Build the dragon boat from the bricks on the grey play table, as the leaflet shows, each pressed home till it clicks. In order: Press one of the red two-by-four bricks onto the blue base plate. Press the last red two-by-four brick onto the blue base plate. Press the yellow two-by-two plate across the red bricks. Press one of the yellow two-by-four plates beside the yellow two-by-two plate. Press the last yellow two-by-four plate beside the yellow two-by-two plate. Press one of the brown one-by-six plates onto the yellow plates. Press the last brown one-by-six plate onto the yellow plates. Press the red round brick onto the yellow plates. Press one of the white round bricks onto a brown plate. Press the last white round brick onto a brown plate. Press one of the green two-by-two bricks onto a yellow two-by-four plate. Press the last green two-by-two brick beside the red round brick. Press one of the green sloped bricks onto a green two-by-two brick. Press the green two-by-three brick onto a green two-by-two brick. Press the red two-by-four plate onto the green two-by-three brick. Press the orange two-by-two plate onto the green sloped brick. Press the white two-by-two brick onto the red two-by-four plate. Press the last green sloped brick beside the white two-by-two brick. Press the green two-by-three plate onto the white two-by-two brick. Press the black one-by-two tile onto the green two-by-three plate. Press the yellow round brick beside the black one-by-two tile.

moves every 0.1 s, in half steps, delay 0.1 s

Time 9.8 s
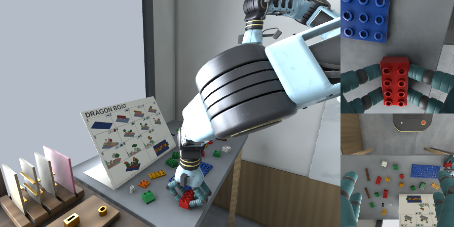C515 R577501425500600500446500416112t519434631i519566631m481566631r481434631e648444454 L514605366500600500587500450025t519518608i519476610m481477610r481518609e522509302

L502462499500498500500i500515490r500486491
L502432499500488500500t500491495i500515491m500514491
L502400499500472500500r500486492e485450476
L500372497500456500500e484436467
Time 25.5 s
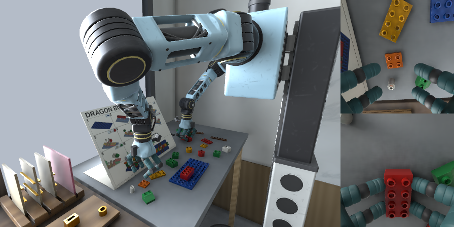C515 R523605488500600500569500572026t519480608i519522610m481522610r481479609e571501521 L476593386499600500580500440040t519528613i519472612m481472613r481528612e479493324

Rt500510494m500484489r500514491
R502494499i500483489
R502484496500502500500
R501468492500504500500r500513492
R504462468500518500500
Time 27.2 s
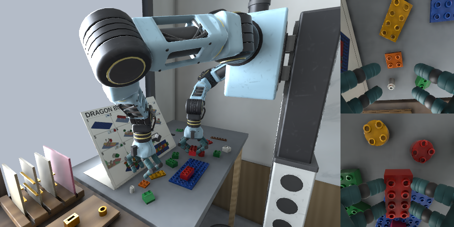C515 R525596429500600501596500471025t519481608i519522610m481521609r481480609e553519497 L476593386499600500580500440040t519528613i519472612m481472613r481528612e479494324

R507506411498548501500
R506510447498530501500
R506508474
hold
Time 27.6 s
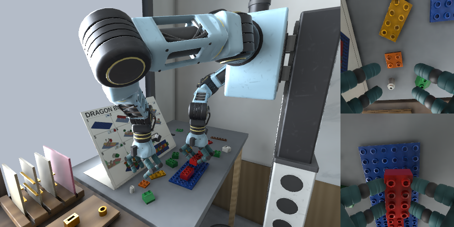C515 R526597412500600500582500442025t519481608i519522610m481521609r481480609e550526483 L476593386499600500580500440040t519528613i519472612m481472613r481528612e479494324

hold
hold
R496492505499494498500
R491488511498486497500
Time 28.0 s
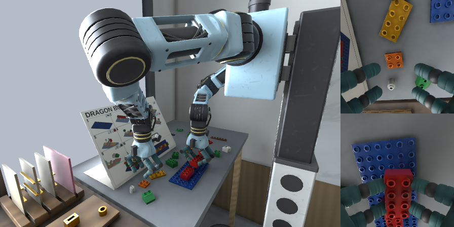C515 R527597411500600500580500441025t519481608i519522610m481521609r481480609e550527482 L476593386499600500580500440040t519528613i519472612m481472613r481528612e479494324

R488494514498482497500
R488502514498482497500
R493506510
hold
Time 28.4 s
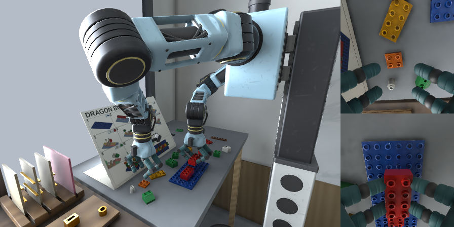C515 R524597413502600499586498449025t519481608i519522610m481521609r481480609e549525483 L476593386499600500580500440040t519528613i519472612m481472613r481528612e479494324

hold
Rt500508496i500483488
hold
hold
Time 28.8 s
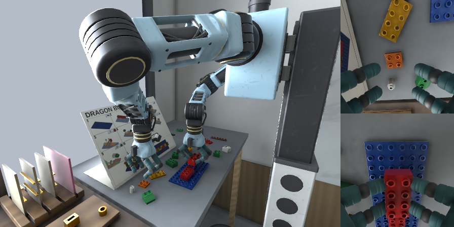C515 R524597413502600499586497450025t519480608i519522609m481521609r481480609e549525484 L476593386499600500580500440040t519528613i519472612m481472613r481528612e479494324

R501506502
R504514502500498500500
R504520502
R503522500
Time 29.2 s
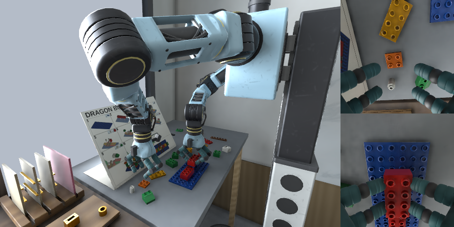C515 R524599413502600499587497450025t519480608i519522609m481521609r481480609e550525484 L476593386499600500580500440040t519528613i519472612m481472613r481528612e479494324

R502520499
R502518499
R502516499
R502514499
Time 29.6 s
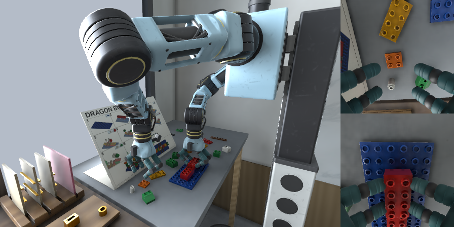C515 R524602413502600499587497450025t519480608i519522609m481521609r481480609e550527483 L476593386499600500580500440040t519528613i519472612m481472613r481528612e479494324

R503516500
R501518502
R501520502
R501524502
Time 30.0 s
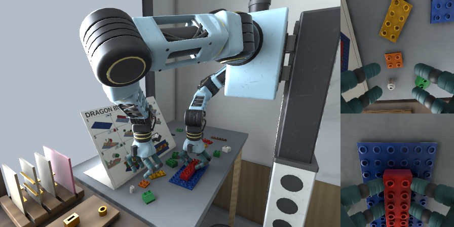C515 R524604413502600499587497451025t519480608i519521608m481521608r481479609e550527482 L476593386499600500580501440040t519528613i519472612m481472613r481528612e479494324

Rt500510495i500484489m500485490r500515491
R501516502t500512492i500484491r500516490
R501508502e497496500
R501498502
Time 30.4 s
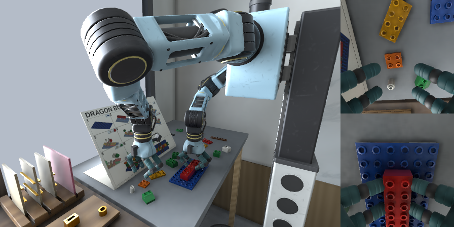C515 R524605413502600499587498451025t519480607i519521608m481521608r481480608e551528482 L476593386499600500580500440040t519528613i519472612m481472613r481528612e479494324

hold
R503498500
L503498500
R504498502i500483489m500484490
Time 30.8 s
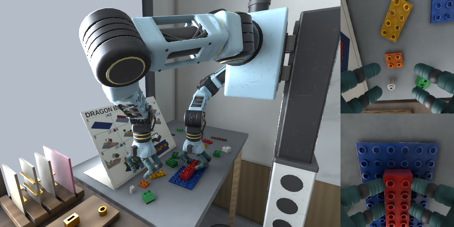C515 R524604413502600499587497450025t519480607i519522609m481521608r481479608e550527482 L475593386499600500580500440040t519528613i519472612m481472613r481528612e479494324

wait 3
Rt500506497i500491496m500491496r500508496 Lt500498499i500502499m500502499r500498499
Rt500500501i500500501m500500499r500500499 Lt500495498i500508497m500508497r500492497
Rt500498500i500502500m500502500r500498500 Lt500498499i500503499m500503499r500497499
Rt500497500i500503500m500503500r500497500 Lt500495497i500508496m500508496r500492496
Rt500494503i500505503m500505503r500494503 Lt500502500i500497500m500497500r500503500
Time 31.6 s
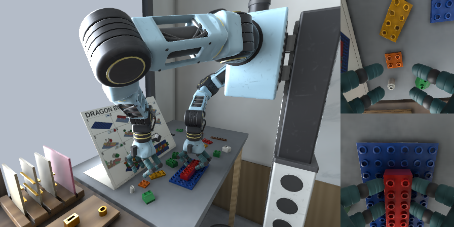C515 R524604413502600499587497450028t519479608i519523609m481523609r481478609e550527482 L476593386499600500580500440033t519525611i519476611m481476611r481524611e479493324

Rt500493505i500506504m500506505r500493504 Lt500502500
Rt500495504i500504503m500504504r500495504
Rm500502502
Rt500497502
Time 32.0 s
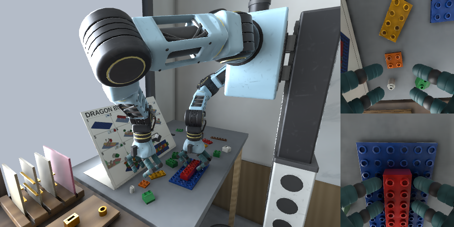C515 R524604413502600499587498450038t519474611i519528612m481528612r481473611e550527482 L476593386499600500580500440036t519526611i519474610m481474611r481526610e479493324

Rt500497502r500497502
R501502502
R501500502t500497502r500497502
R501494502t500496502r500497502
R501484502r500497502
R502470503t500499500
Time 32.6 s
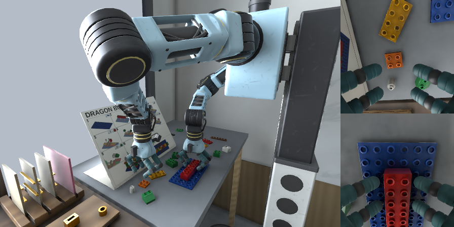C515 R524603413502600499587498450042t519470614i519528613m481528613r481471613e550526482 L476593386499600500580500440037t519526611i519474611m481474611r481526611e479494324

R504456505500498500500t500501499r500500499
R505452528500490500500r500501499 L510498507
R511456566500478500500t500501499 L521500522
R517468606500464500500r500501499 L540500545
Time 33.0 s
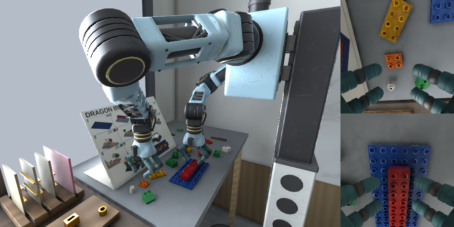C515 R524596416502600499588498453041t519471613i519528613m481528613r481471613e549524485 L476593386499600500580500440037t519526611i519474611m481474611r481526611e479494324

R521482635498456501500 L561500572
R523494648500450500500 L579500593500502500500
R524500653500450500500 L593502605e465534612
R521502652501448502500 L599502611e471538624
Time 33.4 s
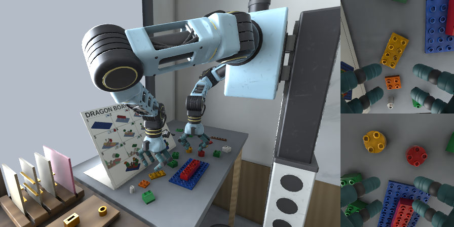C515 R527593435501600498596498473041t519472613i519528613m481528613r481472612e556516502 L484593396499600499580500440037t519526611i519474611m481474611r481526611e474497333

R518502652501448502500 L601502612e481540632
R507502653501446502500 L599502611e495542634
R490502650500446500500 L601502612502502499500
R462502643502446499500 L601502612
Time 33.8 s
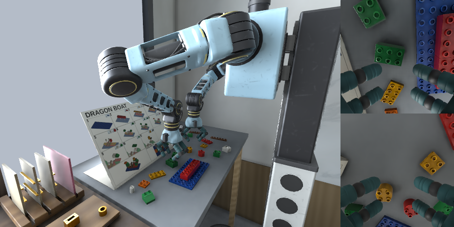C515 R529594464501600499600500508041t519472613i519528613m481528613r481472612e569506517 L502594418499600499579500439037t519526611i519474611m481474611r481526611e470504355

R437502632503446500500 L601502612
R416500622501446502500 L599502611
R401500613501446502500 L598500612
R393500609501446502500 L598500612
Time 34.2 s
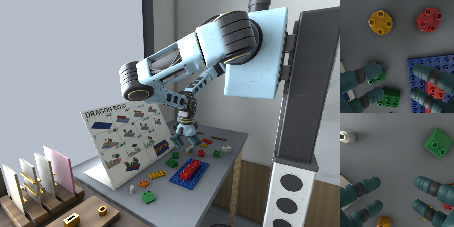C515 R518595486501600499592499538041t519472613i519528613m481528613r481472612e573500521 L519595437500600499579499439037t519526611i519474611m481474611r481526611e475511378

R388500605502448503500 L599502611503502500500
R392500603502450503500 L597502608
R394498599502450503500 L595502604
R409502583502456503500 L580504590
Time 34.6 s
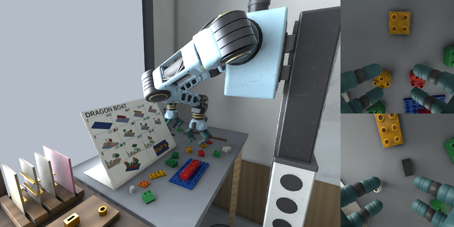C515 R499595504501600499577500564041t519472613i519528613m481528613r481472612e566501517 L535595456500600499578499438037t519526611i519474611m481474611r481526611e488516398

R433510561502468503500 L558510567
R458514535502480503500 L534514540
hold
hold
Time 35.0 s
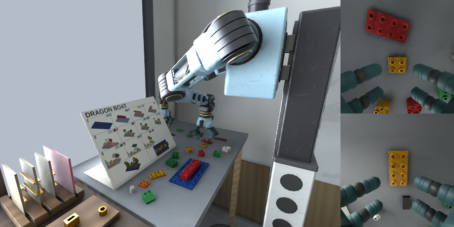C515 R488597515500600499564501577041t519472613i519528613m481528613r481472612e556505509 L545597467500600499578500438037t519526611i519474611m481474611r481526611e501518409

hold
L500500497
hold
hold
R500498497
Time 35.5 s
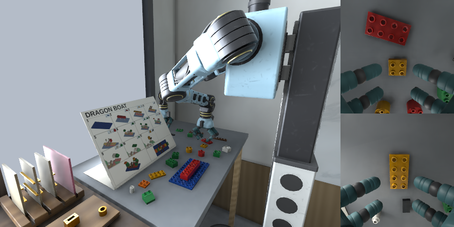C515 R488597515500600500563500577041t519472613i519528613m481528613r481472612e556506508 L545597468500600500578500438037t519526611i519474611m481474611r481526611e502518409

hold
L499500496
hold
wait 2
L500512497500502500500
